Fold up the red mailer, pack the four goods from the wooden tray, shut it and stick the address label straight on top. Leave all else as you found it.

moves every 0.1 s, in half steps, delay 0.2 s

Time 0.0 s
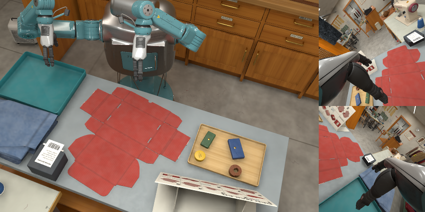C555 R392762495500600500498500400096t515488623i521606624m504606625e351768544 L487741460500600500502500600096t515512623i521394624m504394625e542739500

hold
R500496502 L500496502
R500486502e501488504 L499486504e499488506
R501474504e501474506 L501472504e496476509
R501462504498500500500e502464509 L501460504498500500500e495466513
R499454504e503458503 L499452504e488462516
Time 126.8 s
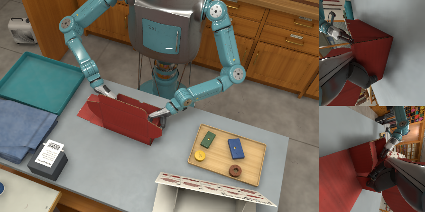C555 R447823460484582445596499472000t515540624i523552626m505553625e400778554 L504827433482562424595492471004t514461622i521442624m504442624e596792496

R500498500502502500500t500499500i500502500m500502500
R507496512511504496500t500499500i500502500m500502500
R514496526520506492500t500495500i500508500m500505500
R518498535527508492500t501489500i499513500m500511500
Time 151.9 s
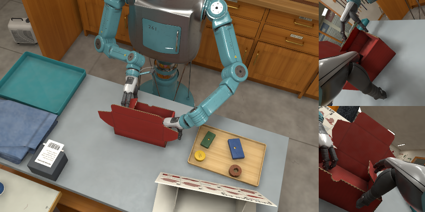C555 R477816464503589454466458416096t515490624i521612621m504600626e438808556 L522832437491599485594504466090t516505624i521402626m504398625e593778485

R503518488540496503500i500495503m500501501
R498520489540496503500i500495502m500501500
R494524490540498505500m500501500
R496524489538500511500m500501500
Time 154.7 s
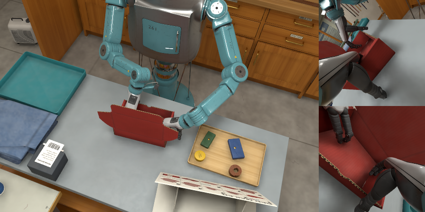C555 R476824462485596523473518405090t514478619i521576625m505588625e448793530 L521832437492599485594503467091t516505624i521400626m504398625e594778485

R472498504504428501500 Li503510502
R474500498499426504500
R473502492497426503500 Li503510502
R472504481493428503500 Li503510502
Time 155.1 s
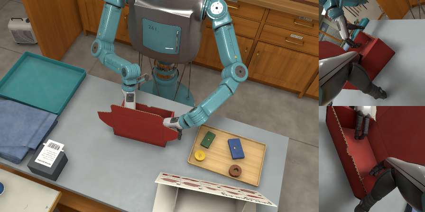C555 R470823463473595514523521405089t514478619i521576625m505587625e435792534 L521832437491599485594503467091t516505624i521400626m504398625e594778485

R470506470489428504500 Li503511502
R471508464483428502500
R473508465480430499500
R473508465476430496500i499499500m500498500 Li503512502
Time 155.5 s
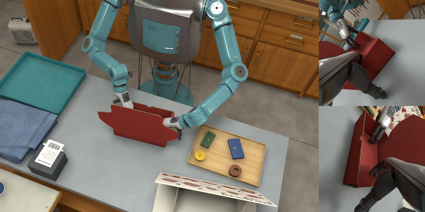C555 R465824458469595491568516428090t514478619i522577625m504588625e425789537 L521832437491599485594503467091t516505624i521401626m504398625e594778485

R475510465475430494500i498498500
R480508471481450495500i498496500
R490504483490478498500i498494500 Li503512502
R496502493i500492500 Li503513502
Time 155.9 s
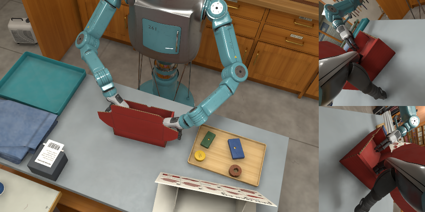C555 R461825451482592464594505465090t514478619i520578626m504586625e419787539 L521832437491598485594504467091t515505624i521401626m504398625e594778485

Ri501491499
Ri502492499
Ri502495498
Rt500505502i501498499
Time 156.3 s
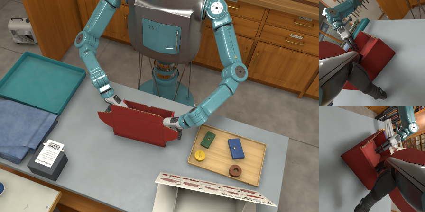C555 R460825450483591463594504467088t514478619i521574626m504586625e419787539 L521832437491599485594504467091t515506624i521401626m504398625e593778485

Rt501513505i499499500m500495500
Ri499501500
R499502498m500495500
Rt500504501m500495500
Rt500502501i499500500m500495500
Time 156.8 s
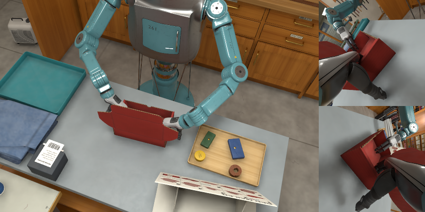C555 R460825450483591463594504467076t515489623i521577625m504582625e419787539 L521832437491598485594504467091t515505624i521401626m504398625e593778485

Rt500504501m500495500
Rt500507500m500495500
Rt500505500i500499500m500499500
Rt500504500i501500500
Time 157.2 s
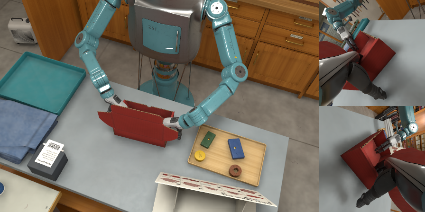C555 R460825450483591463594504467070t515493624i521578625m504577626e419787539 L521832437491598485594504467091t515505624i521401626m504398625e593778485

Rt500504500
Rt500505500
hold
Rt500504500
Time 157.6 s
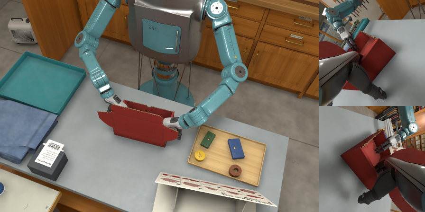C555 R460825450483591463594504467062t515501625i522579625m504577626e419787539 L521832437491598485594504467091t515505624i521401626m504398625e593778485

Rt500505500
Rt500505500
Rt500505500 Lt500498500
Rt500505500
Rt500505500
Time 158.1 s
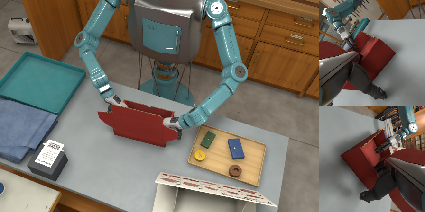C555 R460825450483591463594504467056t516507624i522579625m504577626e419787539 L521832437491598485594504467091t515506624i521401626m504398625e593778485

Rt500505500
Rt500505500
Rt499505500
Rt499505500
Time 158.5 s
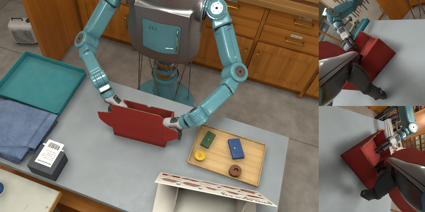C555 R460825450483591463594504467051t516512625i522579625m504577626e419787539 L521832437491598485594504467091t515506624i521401626m504398625e593778485

Rt500505500
Rt500505500 Lt501498500i502512502
Rt500505500
Rt500504500
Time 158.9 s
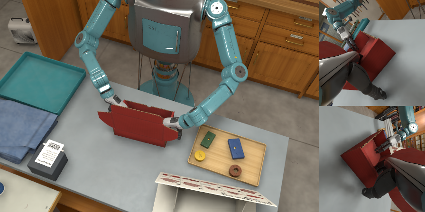C555 R460825450483591463594504467045t515518625i522579625m504577626e419787539 L521832437491598485594504467091t515506624i521401626m504398625e593778485

Rt500504500
Rt500504500
Rt500504500
Rt500504500
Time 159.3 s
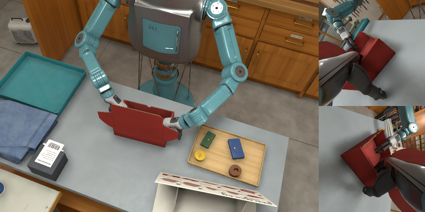C555 R460825450483591463594504467040t515523625i522579625m504577626e419787539 L521832437491598485594504467090t515505624i521401626m504398625e593778485

Rt500504500
Rt500504500
Rt500504500
Rt500504500
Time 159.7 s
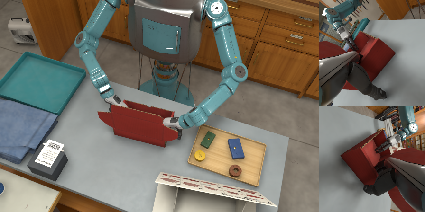C555 R460825450483591463594504467036t515527625i522579625m504577626e419787539 L521832437491598485594504467090t515505624i521401626m504398625e593778485

Rt500504500
hold
Rt499504500
Rt499504500
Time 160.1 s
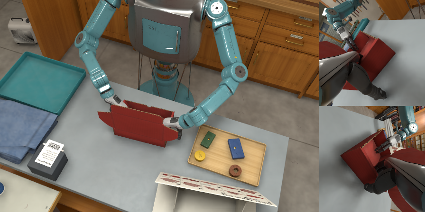C555 R460825450483591463594504467031t516532625i522579625m504577626e419787539 L521832437491598485594504467090t515505624i521401626m504398625e593778485

Rt500504500
Rt500504500
Rt500504500
Rt500504500
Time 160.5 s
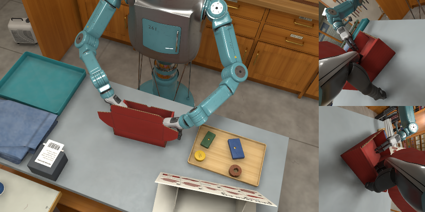C555 R460825450483591463594504467027t515536625i522579625m504577626e419787539 L521832437491598485594504467090t515505624i521401626m504398625e593778485

Rt500504500
Rt500504500
Rt500502499i499498500m500498500 Lt502498500
Rt501510495i499492499m500495499
